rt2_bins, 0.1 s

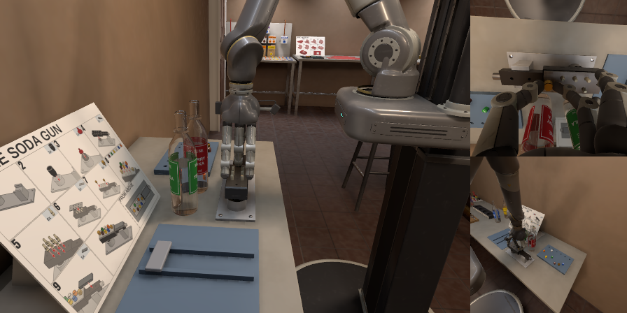R 420 91 115, 0 1 -100, -12 99 1, 13, tips 0 -20 176, 30 95 176, 0 17 178, -30 103 173. Base. Camera 298 879 451, 15 -91 -39, -98 -17 2

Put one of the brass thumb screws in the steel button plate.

0 128 128 129 128 128 128 231 128 125 128 128 128 128 128 131 129 128 127 128 128 128 128
